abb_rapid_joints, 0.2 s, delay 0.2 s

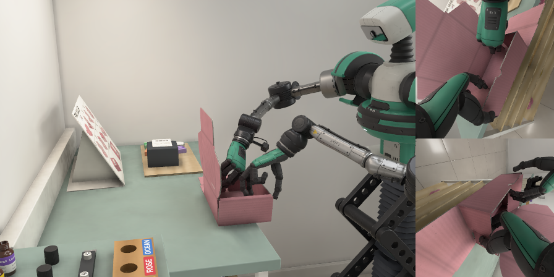R joints 72 49 -83 102 58 -41 -48, 570 -118 902, 67 -19 -72, 1 97 -24, 0, tips 16 43 122, 24 58 125, 6 54 124, -10 43 56, -22 42 51. L joints 53 37 -60 115 32 -78 28, 495 68 929, 13 19 -97, -85 53 -1, 61, tips 15 -12 124, 24 -82 125, 6 -94 125, -10 -40 66, -21 -39 59. Torso joints 286. Base. Camera 897 1092 1377, -22 -94 -25, -97 23 -1
T_ROB_R: MoveAbsJ [72.1,49.1,-83.4,101.9,58.1,-40.7,-47.9], vmax, fine, tool0;
T_ROB_R: g_MoveTo 0.0;
T_ROB_R: Set_thumb [16.2,42.8,122.4];
T_ROB_R: Set_index [23.6,57.8,125.5];
T_ROB_R: Set_middle [6.0,54.2,124.3];
T_ROB_R: Set_ring [-10.0,42.7,55.9];
T_ROB_R: Set_little [-21.8,41.9,50.6];
T_ROB_L: MoveAbsJ [53.5,37.5,-59.7,114.5,32.2,-77.9,27.7], vmax, fine, tool0;
T_ROB_L: g_MoveTo 61.2;
T_ROB_L: Set_thumb [14.8,-11.6,124.2];
T_ROB_L: Set_index [23.6,-82.0,125.1];
T_ROB_L: Set_middle [6.3,-93.5,124.9];
T_ROB_L: Set_ring [-9.7,-40.1,66.0];
T_ROB_L: Set_little [-21.4,-38.8,59.2];
Set_torso [285.6];
Set_base [0.0,0.0,0.0];

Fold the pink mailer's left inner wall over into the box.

T_ROB_R: MoveAbsJ [72.1,48.9,-83.6,101.6,58.3,-40.9,-48.2], vmax, fine, tool0;
T_ROB_R: Set_thumb [15.8,61.7,113.4];
T_ROB_R: Set_index [21.4,45.8,120.9];
T_ROB_R: Set_middle [5.8,51.6,123.4];
T_ROB_R: Set_ring [-10.3,42.3,56.4];
T_ROB_R: Set_little [-21.4,41.9,50.6];
T_ROB_L: MoveAbsJ [53.6,37.2,-59.6,113.8,32.3,-78.1,27.6], vmax, fine, tool0;
T_ROB_L: g_MoveTo 57.1;
T_ROB_L: Set_thumb [14.9,-11.5,124.2];
T_ROB_L: Set_index [23.6,-81.9,124.9];
T_ROB_L: Set_middle [6.3,-84.6,125.5];
T_ROB_L: Set_ring [-9.7,-40.1,66.1];
T_ROB_L: Set_little [-21.3,-38.9,59.3];
Set_base [-0.1,0.0,0.0];
